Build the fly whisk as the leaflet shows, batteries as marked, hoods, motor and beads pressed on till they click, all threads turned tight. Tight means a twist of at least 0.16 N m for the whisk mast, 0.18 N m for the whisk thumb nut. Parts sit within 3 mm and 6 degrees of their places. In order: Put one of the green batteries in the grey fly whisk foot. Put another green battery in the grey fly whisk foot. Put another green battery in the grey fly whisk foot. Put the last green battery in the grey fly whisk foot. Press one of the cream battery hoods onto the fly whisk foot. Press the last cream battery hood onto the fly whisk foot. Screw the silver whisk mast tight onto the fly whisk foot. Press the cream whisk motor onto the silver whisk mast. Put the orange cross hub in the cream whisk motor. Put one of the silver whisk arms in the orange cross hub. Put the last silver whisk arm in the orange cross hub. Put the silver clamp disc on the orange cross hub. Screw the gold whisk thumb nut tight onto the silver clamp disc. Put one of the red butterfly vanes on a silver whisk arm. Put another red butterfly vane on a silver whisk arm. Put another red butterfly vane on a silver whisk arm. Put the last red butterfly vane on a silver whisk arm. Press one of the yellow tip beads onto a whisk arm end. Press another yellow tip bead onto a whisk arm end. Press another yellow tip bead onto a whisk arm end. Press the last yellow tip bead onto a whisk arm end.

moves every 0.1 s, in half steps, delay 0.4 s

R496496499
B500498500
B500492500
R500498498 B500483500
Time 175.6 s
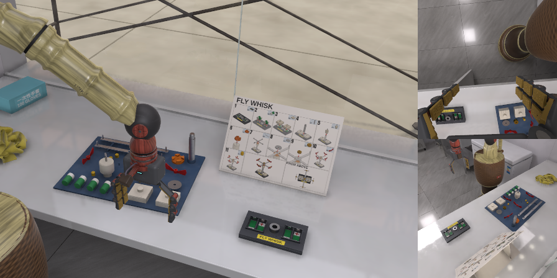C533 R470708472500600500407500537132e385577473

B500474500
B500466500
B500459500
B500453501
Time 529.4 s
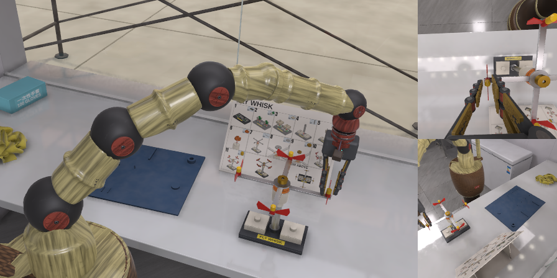C533 R601716513500600499405500532024e505616477

R496418499500500500540
R497408497500500500540
R497412497
R496424499
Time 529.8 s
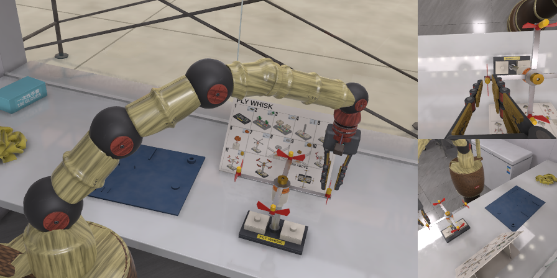C533 R601709513499600499405500532024e504614476

R496446499
R498464500
R497482497
R496486499
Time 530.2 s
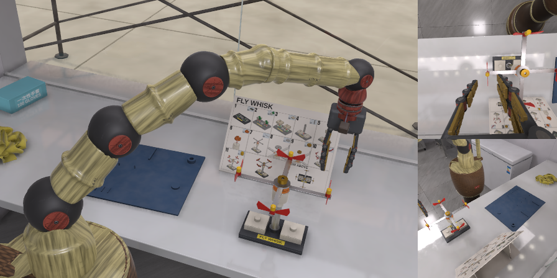C533 R601692512500600499405500532054e502609475

hold
hold
hold
hold
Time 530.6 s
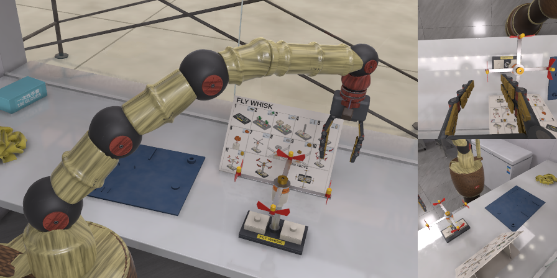C533 R601684513500600499405500532069e502609475

hold
R497496497
hold
R497496495
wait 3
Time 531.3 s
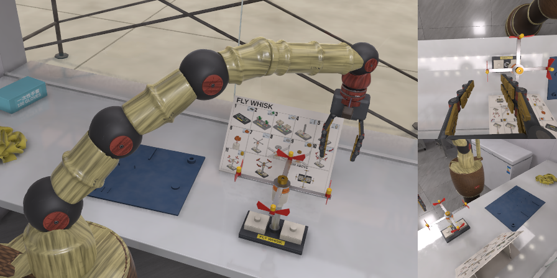C533 R601683513500600499405500532069e502608476

hold
R496496499
hold
hold
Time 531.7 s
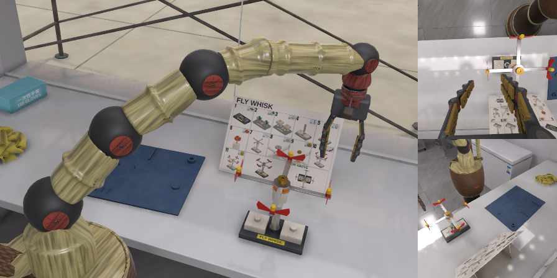C533 R601683512500600499405500532069e502608475

hold
hold
hold
hold
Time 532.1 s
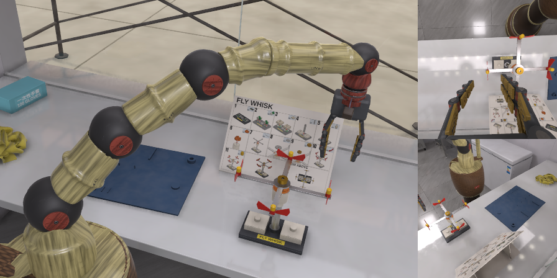C533 R601683512500600499405500532069e502609475

hold
hold
hold
hold
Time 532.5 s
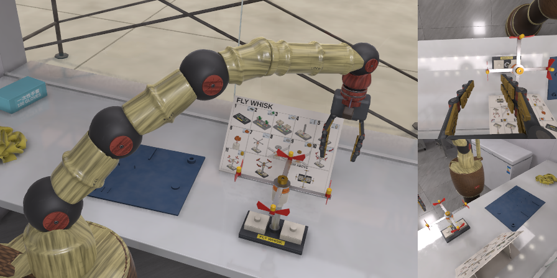C533 R601683512500600499405500532069e502609475

done
